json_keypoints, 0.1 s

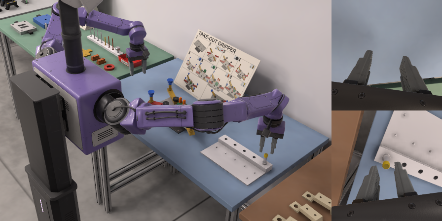R 532 -513 948, 0 0 -100, -55 83 0, 30. L 504 242 971, 0 0 -100, -94 34 0, 52. Base. Camera -562 -1171 1938, 55 62 -56, 75 -66 1
{"right": {"points": [532.5, -512.8, 1068.1, 546.1, -533.9, 948.1, 518.5, -492.3, 948.1]}, "left": {"points": [503.5, 242.2, 1090.6, 470.1, 254.3, 970.5, 537.9, 229.8, 970.7]}, "base": [0.0, 0.0, 0.000]}

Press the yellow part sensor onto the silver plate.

{"right": {"points": [532.9, -513.2, 1066.9, 546.7, -534.5, 947.0, 519.0, -492.9, 946.8]}, "left": {"points": [503.7, 241.9, 1090.6, 470.2, 254.1, 970.4, 538.0, 229.6, 970.7]}, "base": [0.2, 0.1, 0.000]}
